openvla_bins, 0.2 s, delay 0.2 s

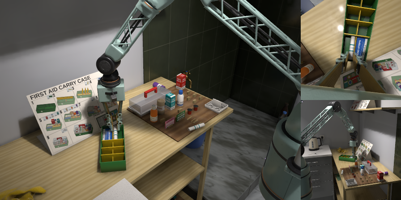R -176 127 1265, 1 85 52, -99 7 -10, 18. Camera 847, 0 -85 -52

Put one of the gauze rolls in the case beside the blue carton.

128 128 128 128 128 128 41
